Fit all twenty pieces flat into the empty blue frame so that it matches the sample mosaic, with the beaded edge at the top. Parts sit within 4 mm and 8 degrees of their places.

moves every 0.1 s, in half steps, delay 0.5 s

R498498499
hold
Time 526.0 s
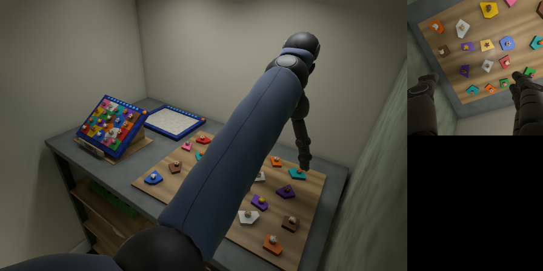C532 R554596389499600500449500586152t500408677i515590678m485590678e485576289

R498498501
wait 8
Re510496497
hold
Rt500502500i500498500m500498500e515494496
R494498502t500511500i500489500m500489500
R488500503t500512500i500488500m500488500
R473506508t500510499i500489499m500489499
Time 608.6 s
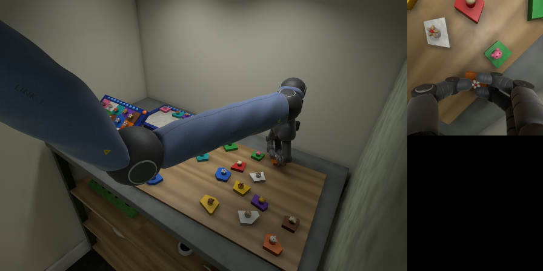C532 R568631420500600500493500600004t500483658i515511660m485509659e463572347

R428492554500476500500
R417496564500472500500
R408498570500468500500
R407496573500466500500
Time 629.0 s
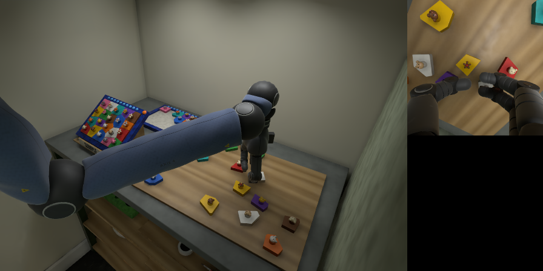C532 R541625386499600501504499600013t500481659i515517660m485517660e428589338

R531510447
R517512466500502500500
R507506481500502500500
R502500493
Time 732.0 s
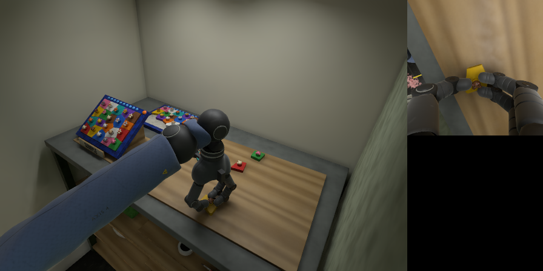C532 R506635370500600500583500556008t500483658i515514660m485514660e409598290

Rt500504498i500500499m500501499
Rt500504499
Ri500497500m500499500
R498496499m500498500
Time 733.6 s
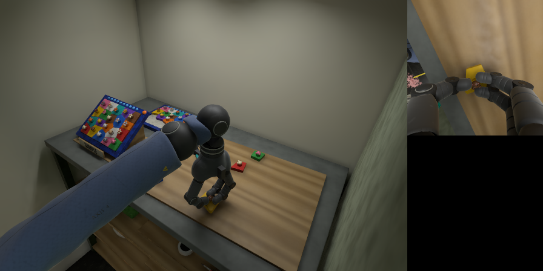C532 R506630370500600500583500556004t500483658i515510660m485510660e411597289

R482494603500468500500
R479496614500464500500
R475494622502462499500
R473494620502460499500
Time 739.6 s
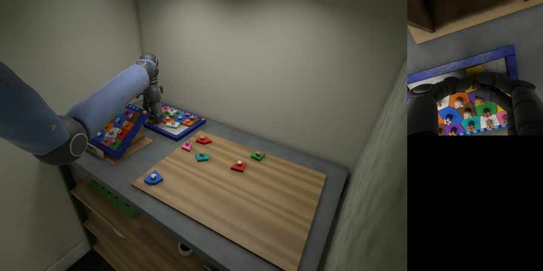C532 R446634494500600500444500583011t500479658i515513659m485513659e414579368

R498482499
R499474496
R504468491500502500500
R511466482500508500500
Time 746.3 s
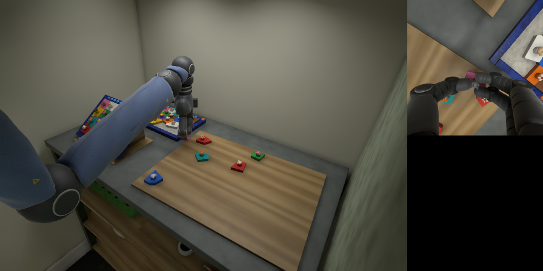C532 R482624450500600500496500600004t500482658i515509660m485509659e420590340

R454498557502426499500
R462500549502438499500
R471502536500454500500
R478502525501466502500
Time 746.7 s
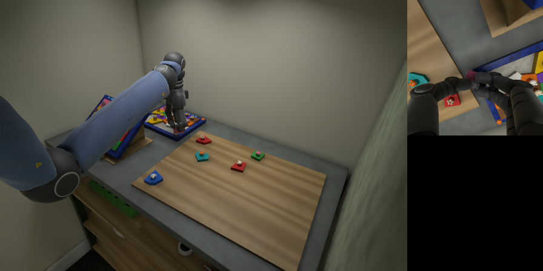C532 R472624464500600499442501581004t500482658i515509660m485509659e416587351

R486500515502480501500
R492502507502492499500
R498510499
R499514498500500500500
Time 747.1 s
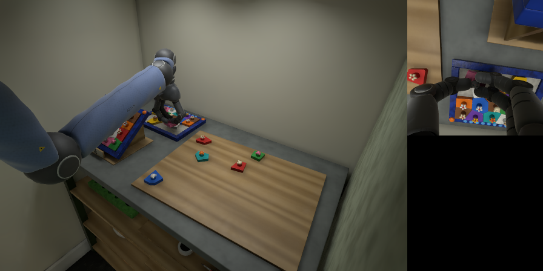C532 R464625475501600499411501546004t500482658i515509660m485509659e413583359

R499514498
R498508499
hold
R498498499
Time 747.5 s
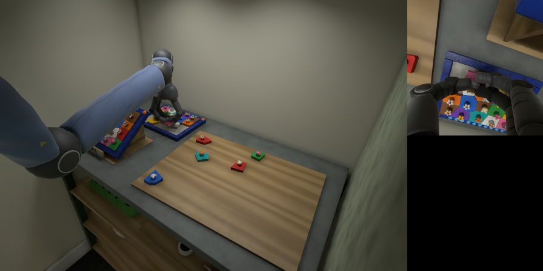C532 R463628477500600500407500537004t500482658i515509660m485509659e413583361

hold
hold
hold
R497500497500498500500
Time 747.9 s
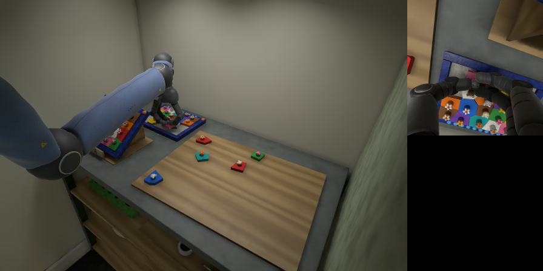C532 R463630477500600500407500537004t500482658i515509660m485509659e413583360

R497502497502496501500
R497504497
R497506497
R498506499
R500504500
R502504499
R502504499
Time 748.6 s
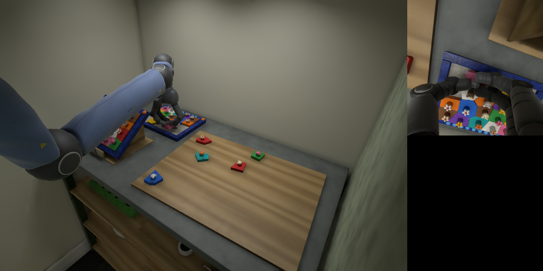C532 R463630477499600501407499536004t500482658i515509660m485509659e413583359

R498502501
R497500503
R496500501
R496500501
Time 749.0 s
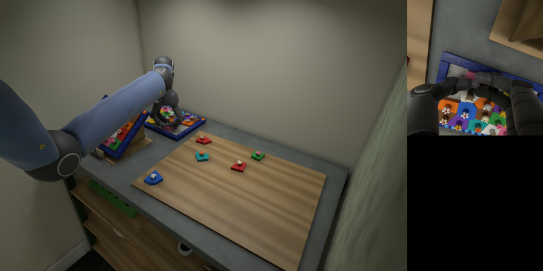C532 R463633477499600501407499535004t500482658i515509660m485509659e413583359

hold
hold
hold
hold
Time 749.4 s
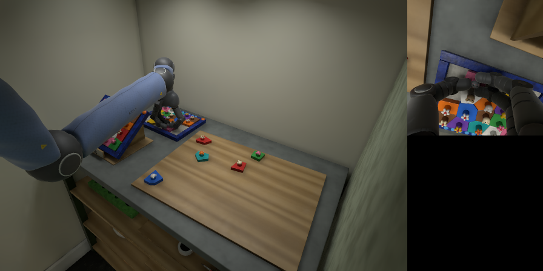C532 R463634477499600501406499535004t500482658i515509660m485509659e414583359

hold
Rt500503499i500498499m500499500
Rt500502500i500502500m500503500
R498494499t500499500i500507500m500507500
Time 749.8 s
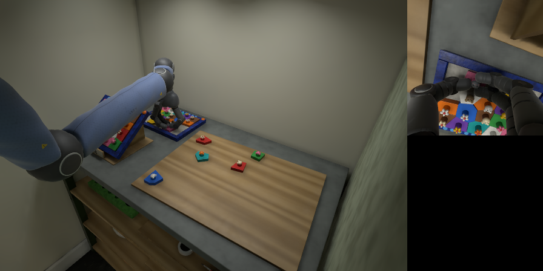C532 R463634477499600501407499535004t500482658i515509660m485509659e414583359

Rt500499500i500507500m500508500
Ri500507500m500507500
Ri500503500m500503500
hold
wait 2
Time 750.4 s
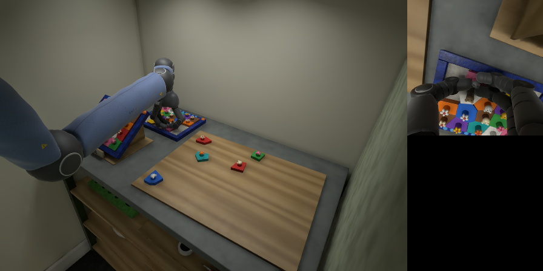C532 R463634477499600501407499535008t500482658i515513660m485513659e414583359

hold
R498492499
R498484499
R499474496
R502466493500504500500
R507464488498512501500
R512470478498524501500
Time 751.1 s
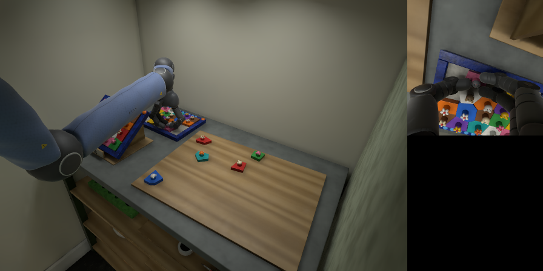C532 R463633477499600501407499535014t500481658i515518660m485517660e414583359

R523480466500538500500
R534490451500550500500
R541494442500562500500
R547498432498572501500
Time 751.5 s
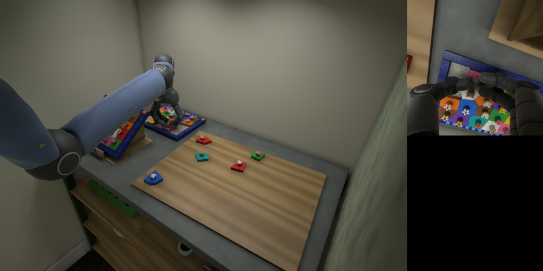C532 R464628476499600501408499539014t500481658i515518660m485517660e412583360

R550498429498578499500
R550498427498580499500
R550496427499578498500
R550498427500578500500
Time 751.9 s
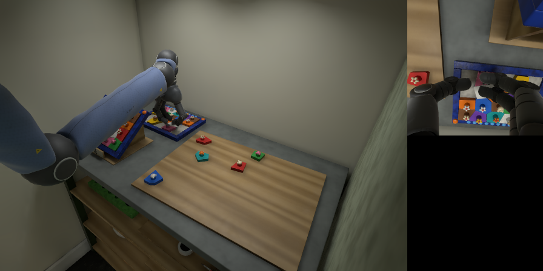C532 R469625468499600501423498564014t500481658i515518660m485517660e413586353

R550498429498578501500
R550496429498578501500
R547500432499572498500
R543504440499564498500
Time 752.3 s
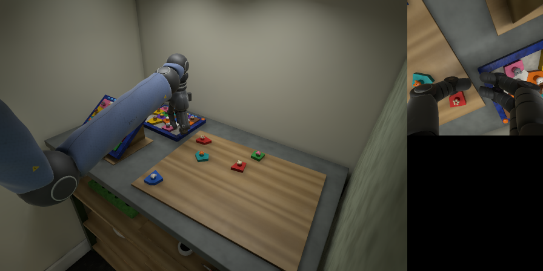C532 R481625453499600501472499596014t500481658i515518660m485517660e418590342

R532508451498552499500
R523510464498538501500
R514512477500524500500
R507508488499514498500
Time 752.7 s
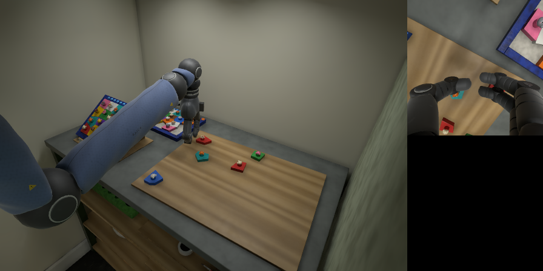C532 R493625436500600501536499593014t500481658i515518660m485517660e423592331

R500502494
R499498498
hold
hold
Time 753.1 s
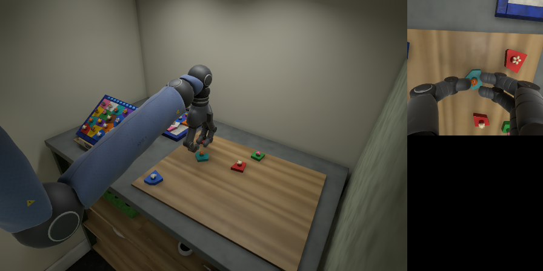C532 R499628428499600500561500579014t500481658i515518660m485517660e426593325

hold
hold
R498504499t500497500i500503500m500503500
R499510498
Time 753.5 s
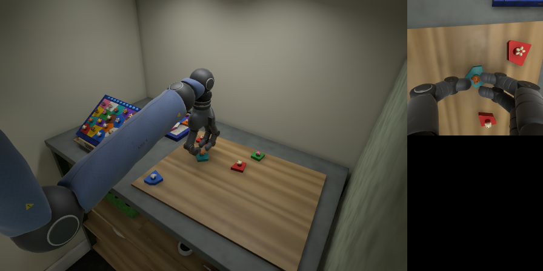C532 R500629427500600500564500577014t500481658i515518660m485517660e427593324

R499518498
R498522501
R498520501
R498514499
hold
R498500499
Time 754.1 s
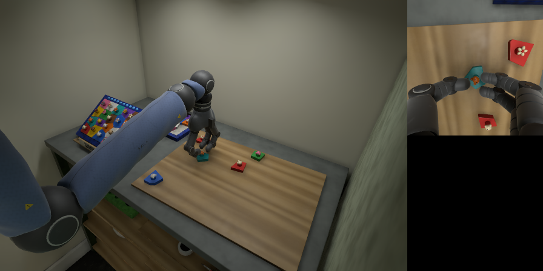C532 R500632427500600500564500577019t500479658i515520660m485520660e426593324

R498502499t500499501m500500501
hold
Ri500501501
hold
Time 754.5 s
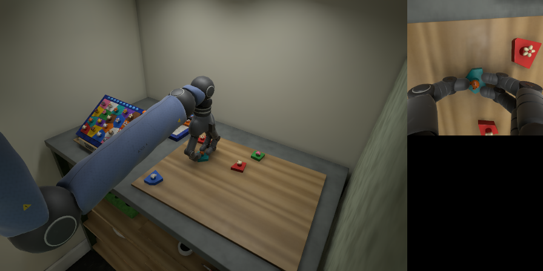C532 R500635428500600500564500577019t500479658i515520660m485520659e425593324

Rm500501501
hold
Rt500503501i500497501m500497501
R498500499t500504501i500496501m500496501
Ri500495500m500495500
Rt500504500i500495500m500495500
Rt500498500i500495500m500495500
Rt500498500i500495500m500495500
R498500499i500495500m500495500
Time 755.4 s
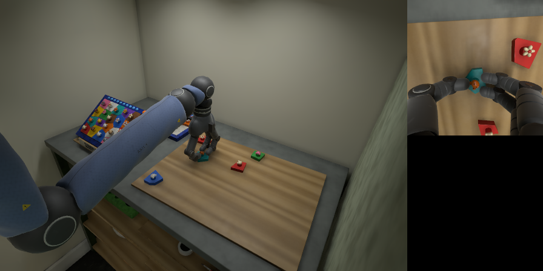C532 R500635428500600500564500577015t500480658i515518660m485518660e425593324

Ri500496500m500495500
Ri500499501m500496501
Rt500502500i500500499m500501500
Rt500504499i500499499m500501499
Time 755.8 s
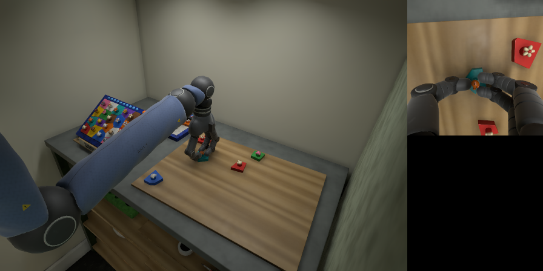C532 R500635428500600500564500577009t500481658i515513660m485512660e425593324

hold
R498498499t500504499i500497499m500499499
Rm500498500
R498496499
R498490499
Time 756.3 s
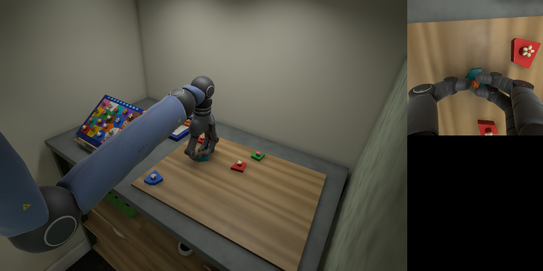C532 R500635428500600500564500577005t500482658i515511659m485510659e425593324

R498484499
R498474499
R496470499
R494468502500498500500
R490468509500492500500
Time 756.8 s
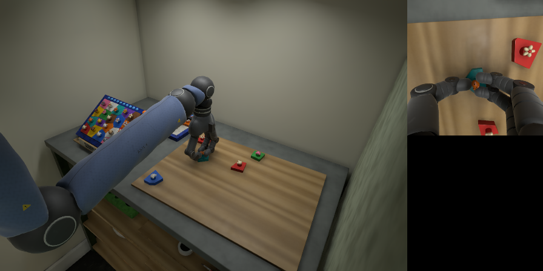C532 R500635428500600500564500577004t500483658i515511660m485509660e425593324

R481468520500478500500e506494521
R471472536500466500500e500494529
R457482554500448500500
R443494569500432500500
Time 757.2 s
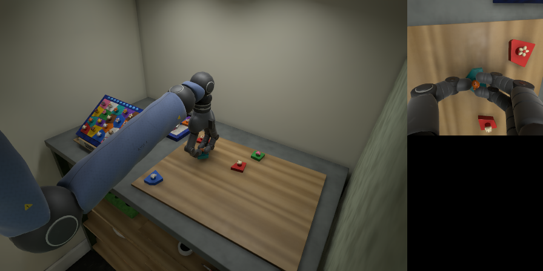C532 R500630428500600500564500577004t500483658i515511660m485509660e426593324

R430498583500420500500
R426496590500412500500
R424494595500408500500
R424496595500408500500
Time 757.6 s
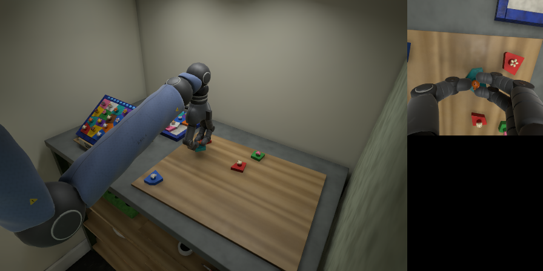C532 R494624436500600500542500591004t500483658i515511660m485509660e426592330

R422496596501408502500
R424496595502408501500
R423494593502408501500
R423494593502408499500
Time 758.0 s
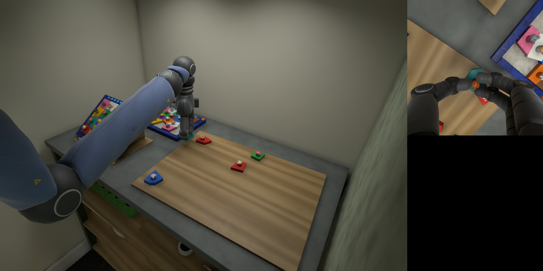C532 R481625452500600499488501599004t500483658i515511660m485509660e419589343

R424496595502408499500
R425496593500410500500
R432498582501418502500
R442500571502430501500
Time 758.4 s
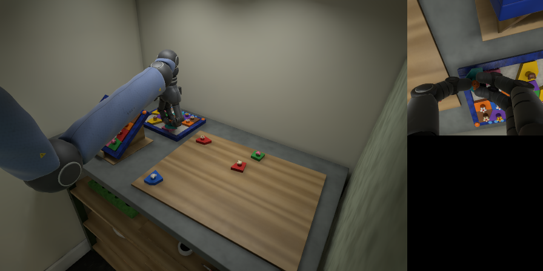C532 R465625473500600499427501568004t500483658i515511660m485509660e414583359

R457502552502448501500
R469502536502464501500
R482502518501480502500
R490502509501490502500
